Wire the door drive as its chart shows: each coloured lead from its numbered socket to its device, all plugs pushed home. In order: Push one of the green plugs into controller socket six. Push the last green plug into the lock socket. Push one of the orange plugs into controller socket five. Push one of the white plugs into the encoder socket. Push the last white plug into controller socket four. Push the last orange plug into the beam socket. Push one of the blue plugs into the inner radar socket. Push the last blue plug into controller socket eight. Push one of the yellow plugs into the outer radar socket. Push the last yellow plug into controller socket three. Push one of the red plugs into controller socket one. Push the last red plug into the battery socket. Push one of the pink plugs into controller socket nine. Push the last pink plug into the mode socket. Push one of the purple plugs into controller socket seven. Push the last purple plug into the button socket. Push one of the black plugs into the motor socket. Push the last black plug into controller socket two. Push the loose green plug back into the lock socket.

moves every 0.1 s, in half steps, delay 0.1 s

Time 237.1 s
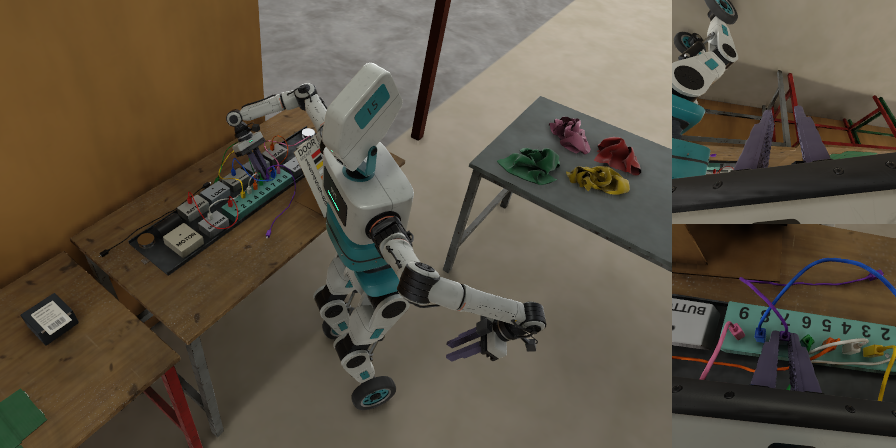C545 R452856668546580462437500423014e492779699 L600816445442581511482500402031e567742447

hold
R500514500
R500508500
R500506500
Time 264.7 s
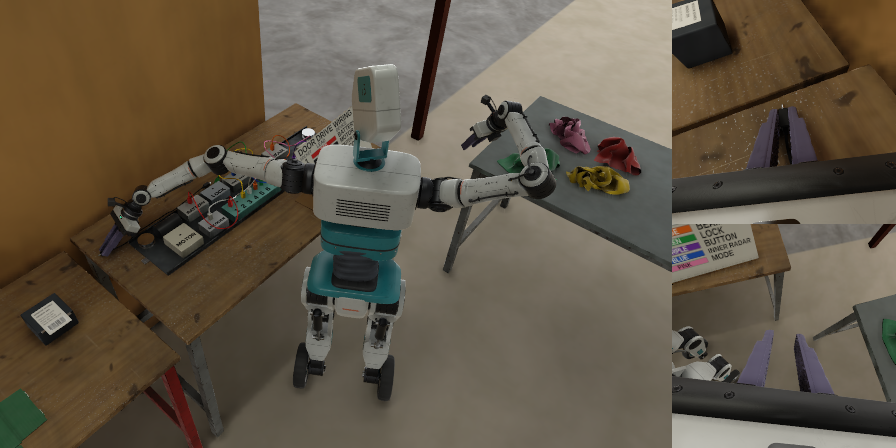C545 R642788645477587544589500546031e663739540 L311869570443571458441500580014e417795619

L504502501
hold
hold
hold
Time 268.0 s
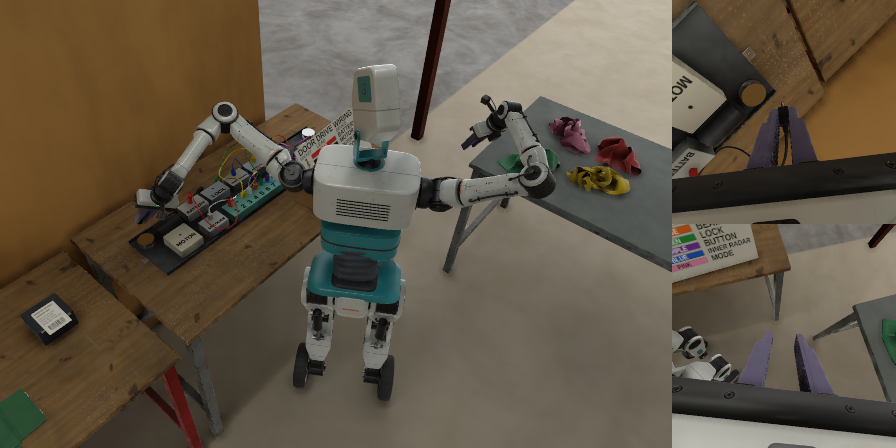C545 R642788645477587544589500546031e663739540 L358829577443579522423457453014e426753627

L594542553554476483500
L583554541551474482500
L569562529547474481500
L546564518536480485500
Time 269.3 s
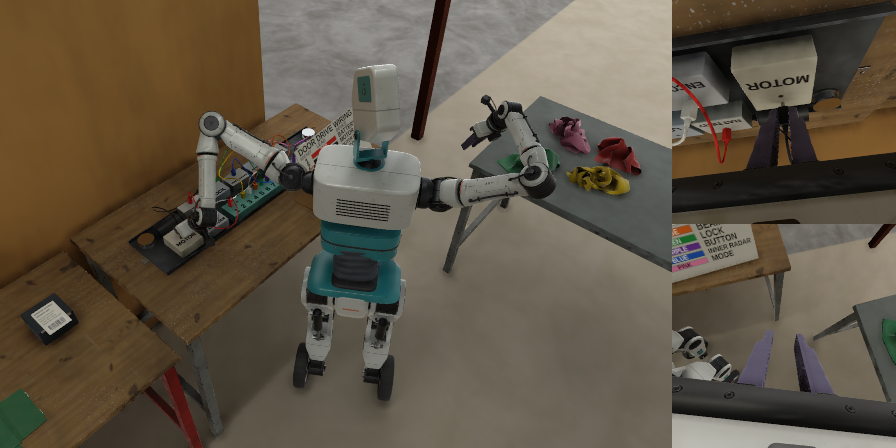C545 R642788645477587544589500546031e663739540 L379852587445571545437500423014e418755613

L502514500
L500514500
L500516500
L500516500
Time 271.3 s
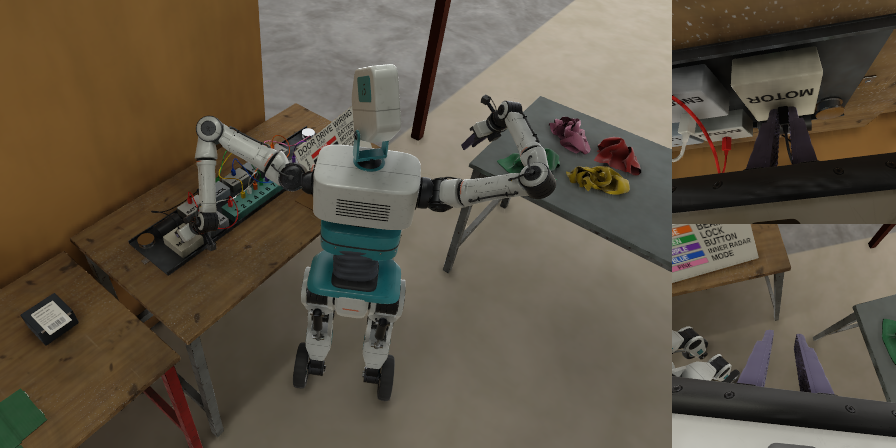C545 R642788645477587544589500546031e663739540 L379857587445570545437500423024e416758611

hold
hold
hold
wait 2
L514480489
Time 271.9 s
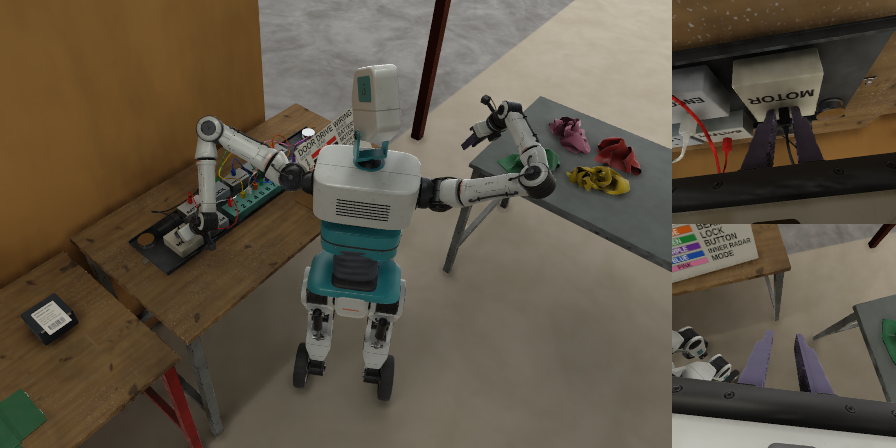C545 R642788645477587544589500546031e663739540 L379857587445571545437500423022e416758611

L532458474500500500503
L544440463
L548430462498502500500
L530428486490514502500
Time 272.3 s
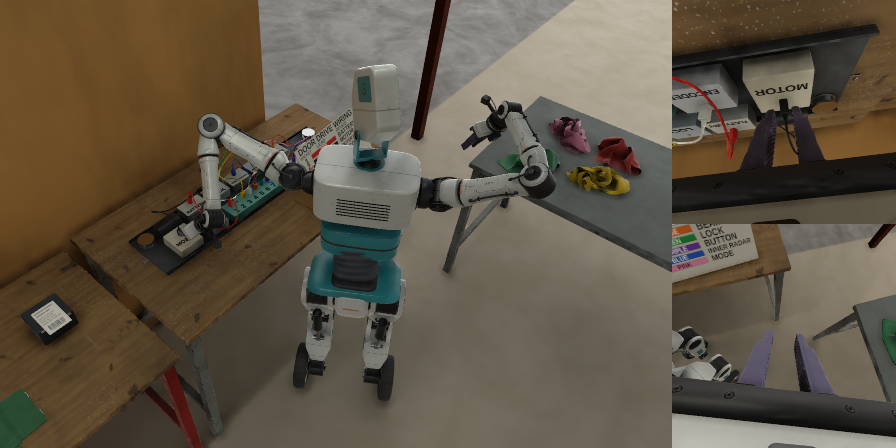C545 R642788645477587544589500546031e663739540 L388845580446571544436499423025e417756613

L507428515480530502500
L489432539472542501500
L482438554466548504500
L480444563463556507500
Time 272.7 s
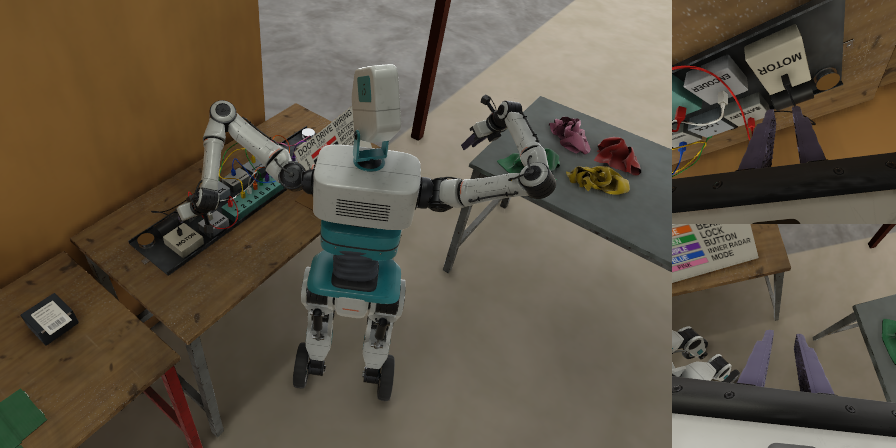C545 R642788645477587544589500546031e663739540 L387830587457579543417484446025e428750627

L480448565463560509500
L482456565463564511500e556508556
L484460564466568513500e548512548
L486466564469572516500
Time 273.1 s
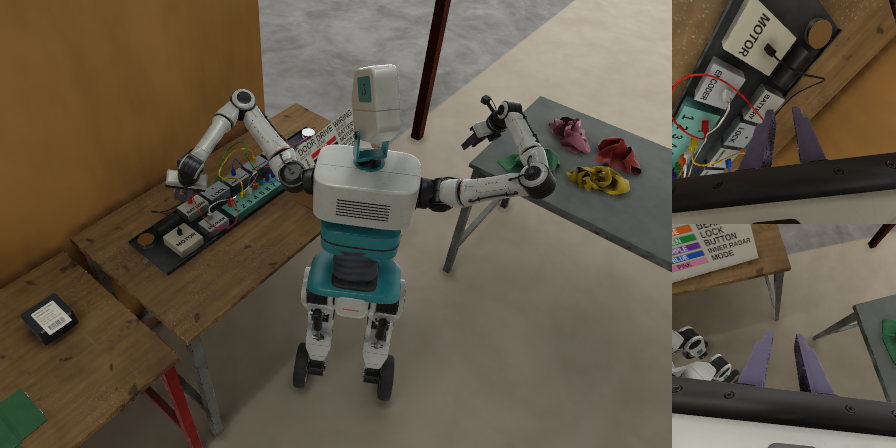C545 R642788645477587544589500546031e663739540 L383820601470588537405469497025e441751641

L490472563471576518500
L491478561475578517500
L491480559477578517500
L492486554481578518500
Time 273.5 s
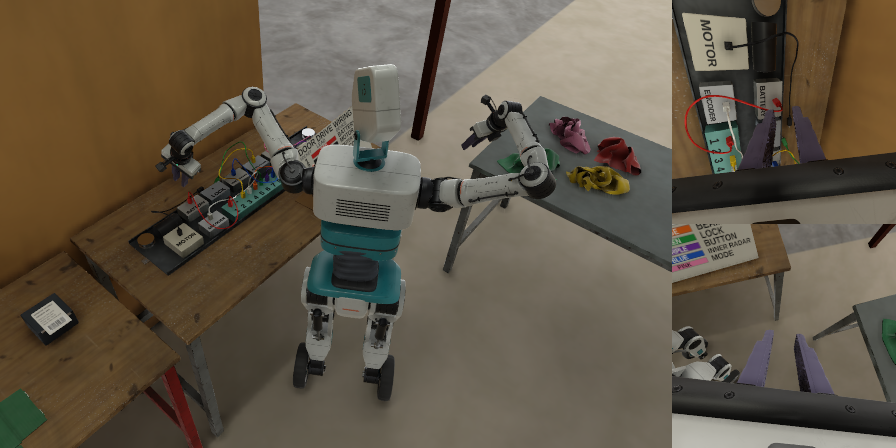C545 R642788645477587544589500546031e663739540 L381814615479592533426463557025e448752646

L494492554483578520500
L494496552487580519500
L492500553489580518500
L491504551491580518500
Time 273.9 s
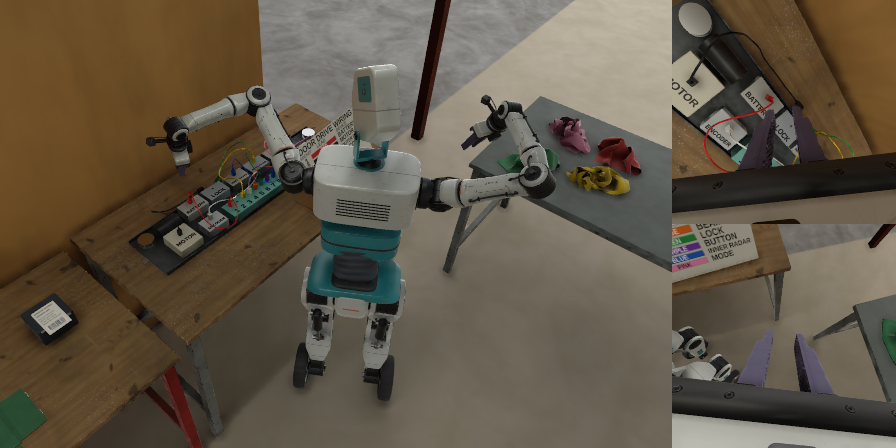C545 R642788645477587544589500546031e663739540 L379813627487593533479465591025e450751647

L491506551493582518500e492508500
L489510549495582517500e487508496
L487514547497580517500
L487518547501580516500
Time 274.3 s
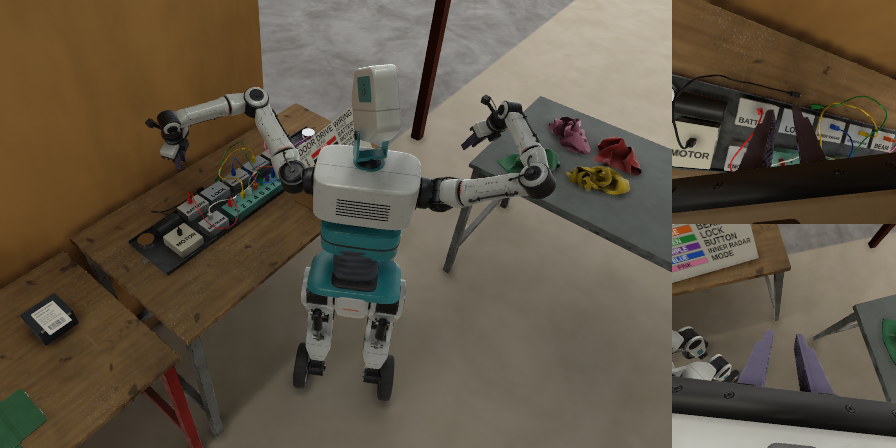C545 R642788645477587544589501546031e663739540 L377816638496594534541470586025e448753646

L489522547503582516500
L486524545507582515500
L486528541511580512500
L487534539512580512500
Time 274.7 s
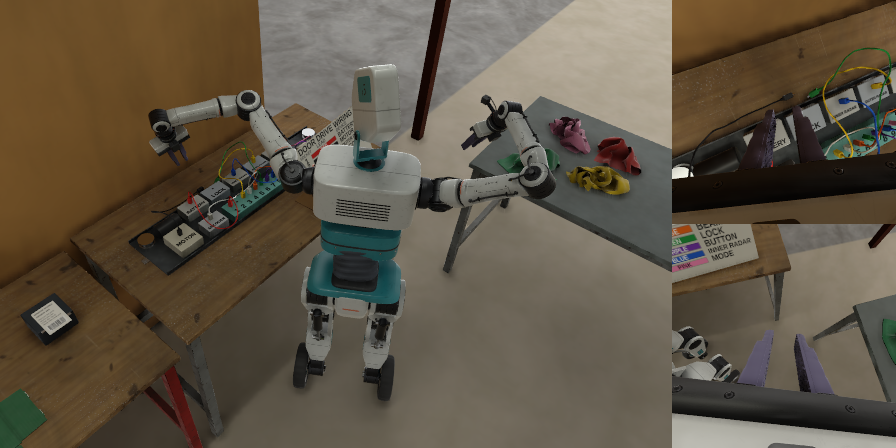C545 R642788645477587544589501546031e663739540 L374821647509592537586474544025e441754642

L489540537517578513500
L490546531521576512500
L492552522524574510500
L496562513528572509500
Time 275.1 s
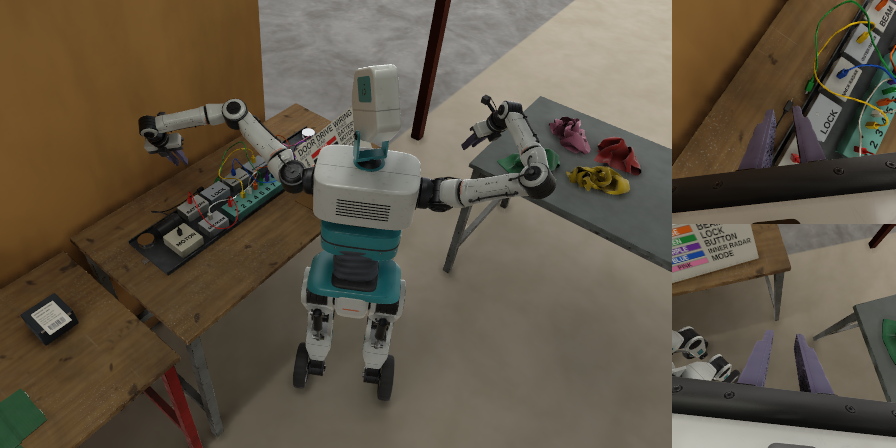C545 R642788645477586544589501546031e663739540 L372831654525588540597480485025e429761635

L501572504530568508500
L507580495530562506500
L512582489529552504500
L512574488525540503500
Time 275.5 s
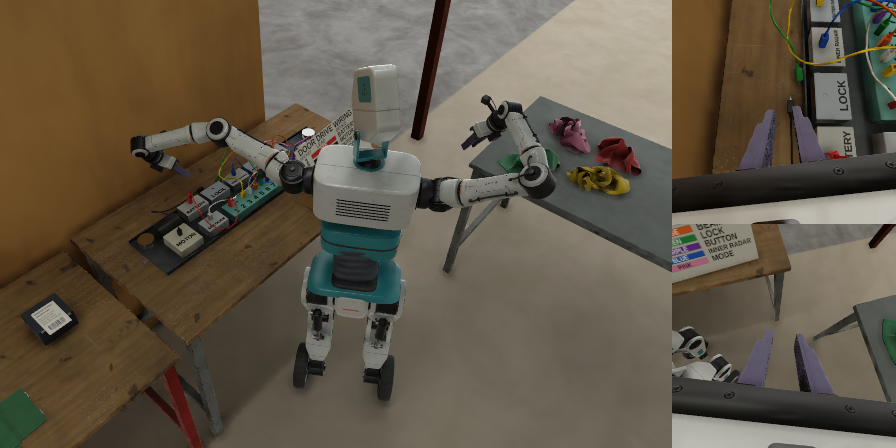C545 R642788645477586544589501546031e663739540 L374848654541580544579493439025e418774623

L513562491519526502500
L517548503511512502500
L519534513502504502500
L511516512
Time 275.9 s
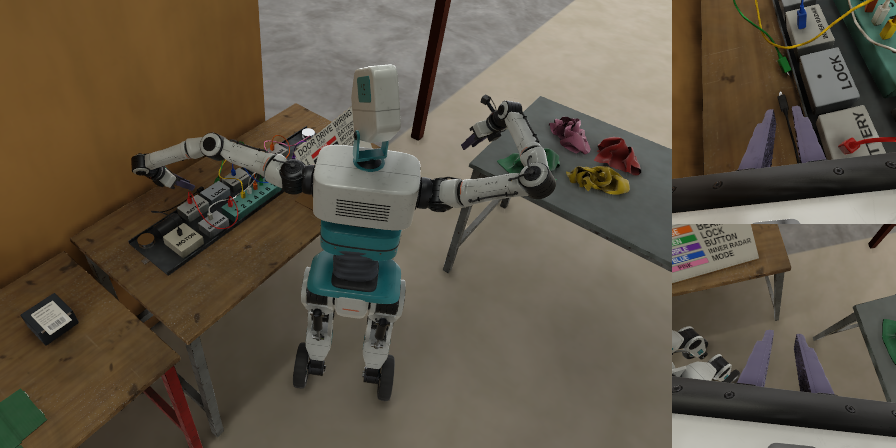C545 R642788645477587544589500546031e663739540 L377859654546576545570500429025e416781620

L503504504
hold
hold
L513514516500492500500
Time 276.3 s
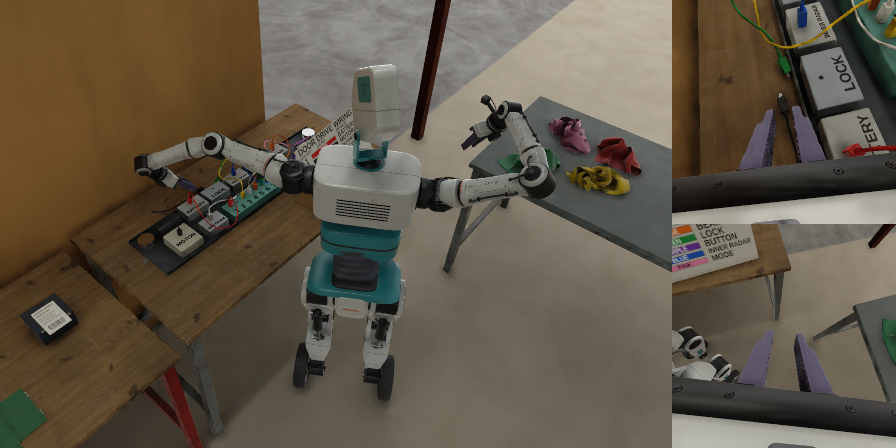C545 R642788645477587544589500546031e663739540 L378860655546576545570500429025e416781621

L525530526500486500500
L525532526500488500500
L518530517500492500500e519504525
L510526510500494500500
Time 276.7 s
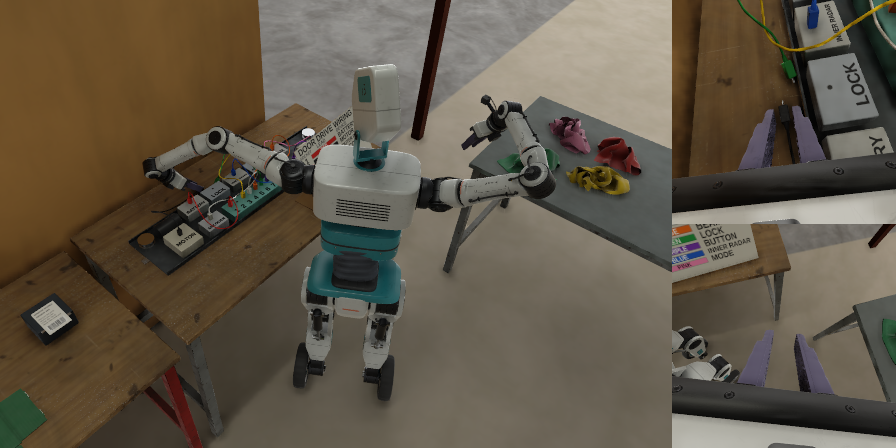C545 R642788645477587544589500546031e663739540 L382866660542576549576500435025e420780628

L505520507
L502512502
hold
hold
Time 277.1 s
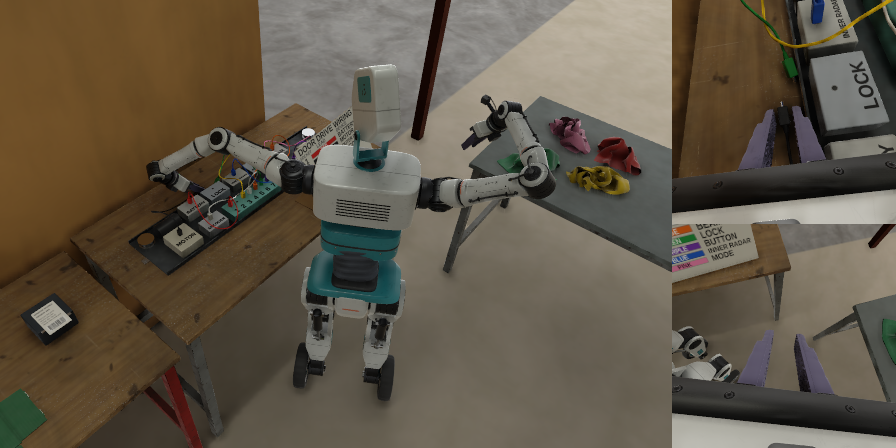C545 R642788644477587544589500546031e663739540 L383869661541576550577500436025e421781628

L500502500498500500475
hold
hold
hold
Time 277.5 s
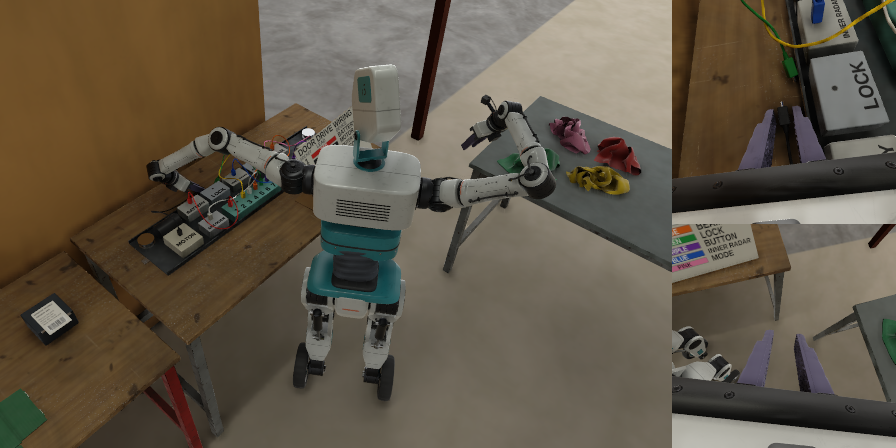C545 R642788645477587544589500546031e663739540 L383869661541577549577500436025e421781628

hold
L500502500
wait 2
L500478500
L498450498498500502500
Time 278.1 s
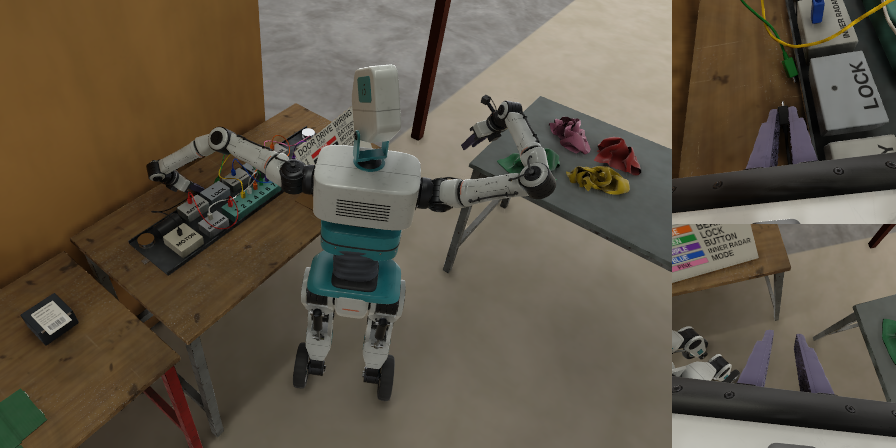C545 R642788645477587544589500546031e663739540 L383869660541577549577500436014e421779629

L484430491494510511500
L468422480488518523500
L463416468486522531500
L466408460484522536500
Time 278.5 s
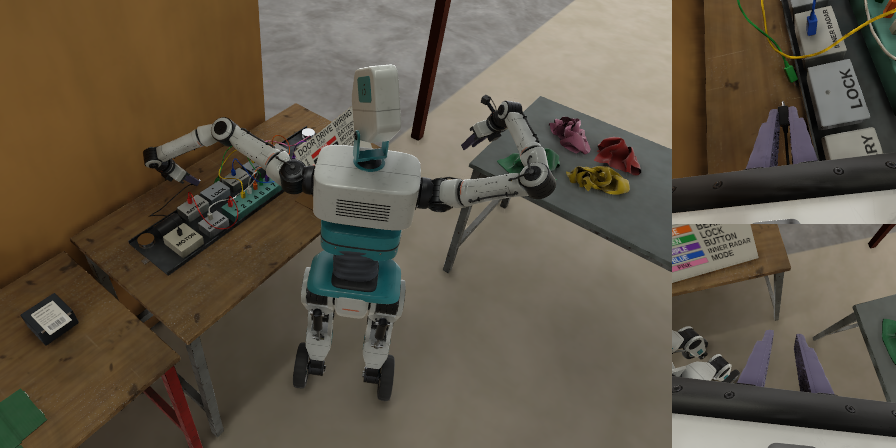C545 R642788645477587544589500546031e663739540 L378853657535584541571505430014e427769634

L473404456487514537500
L479402457489502537500
L487406462492484534500
L494412469496468531500
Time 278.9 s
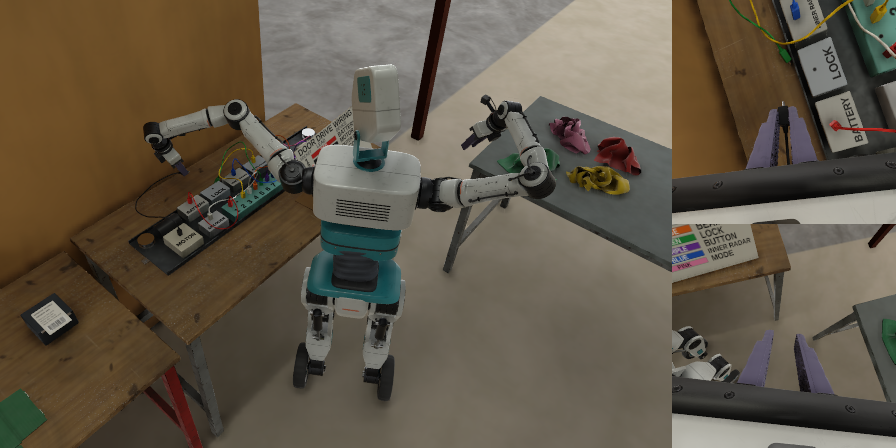C545 R642788645477587544589500546031e663739540 L373832648511594532564518425014e440756642

L506422480500450522500
L520432488503436514500
L530446496503430504500
L535458501501428494500e569508531
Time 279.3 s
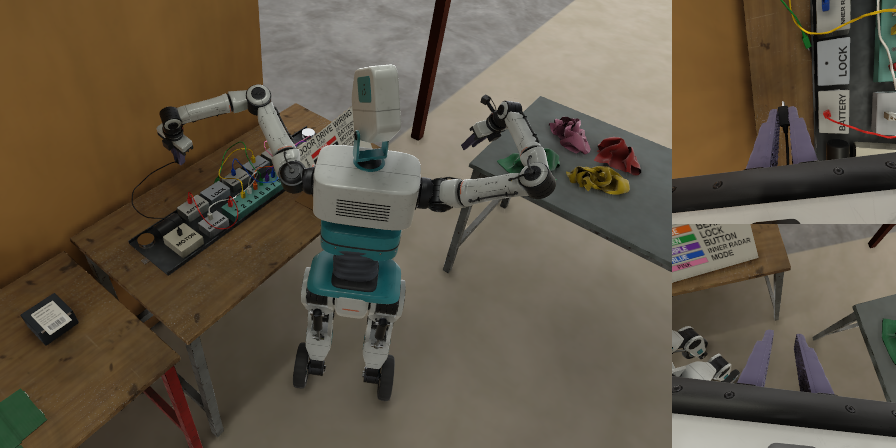C545 R642788645477587544589500546031e663739540 L375815644484594531585529457014e459749650

L539468503501428484500e554514524
L545474501500430478500
L553476500497434472500
L557478499492436469500
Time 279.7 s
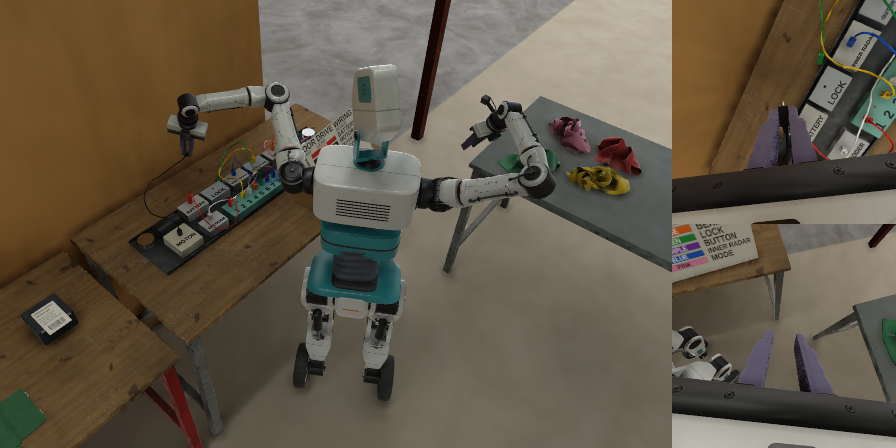C545 R642788645477587544589500546031e663739540 L385808644481596521598517508014e469752654

L563482498487436464500
L568486495480438459500e503482493
L575488488473442456500e500454480
L578490481465448456500e493448473
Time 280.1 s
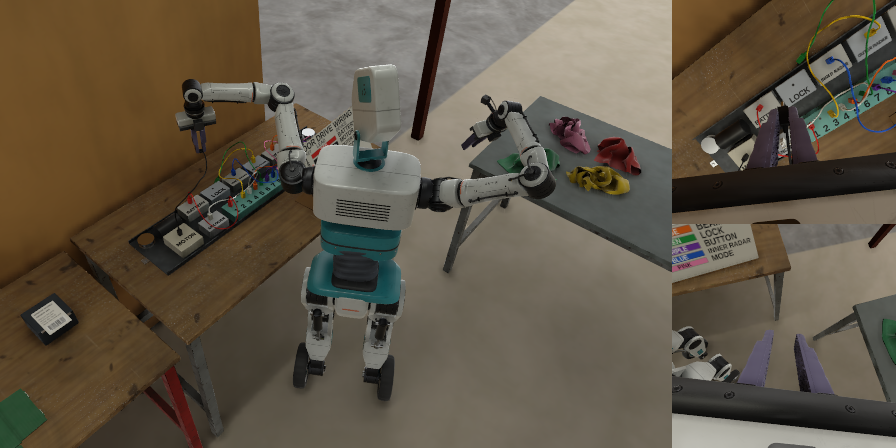C545 R642788645477587544589500546031e663739540 L399804644503600504585495552014e470747653

L577494475457456457500e485460474
L574502473449464459500e475474478
L570512472446472462500e471492487
L561522470446480466500e465512497
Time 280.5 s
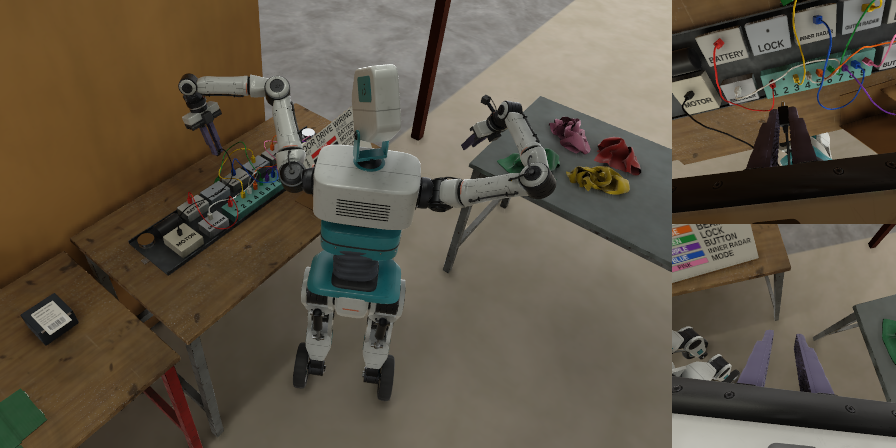C545 R642788645477587544589500546031e663739540 L416804638536590476563495578014e466742648

L548540474451490469500e462526501
L533558481460500473500e456536504
L515580495477506478500e454544505
L503598504495508483500e457556508
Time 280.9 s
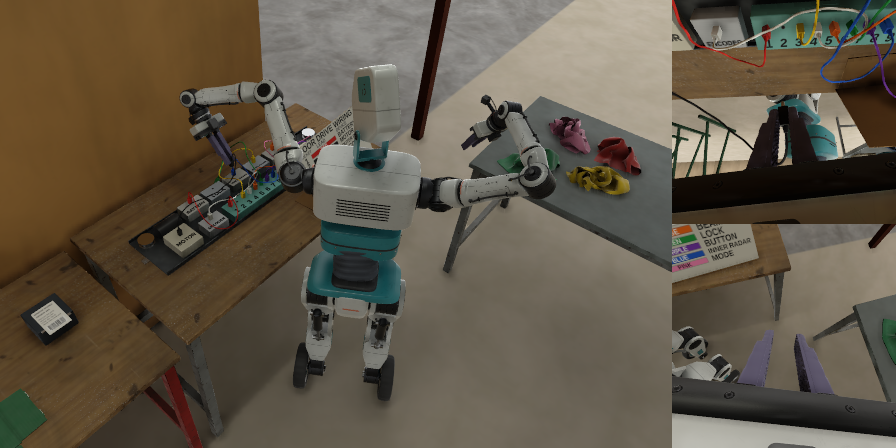C545 R642788645477587544589501546031e663739540 L425814633556567451559509580014e456750649

L497610507506508489500e465558509
L499614506513504493500
L500602502512502498500
L498586500
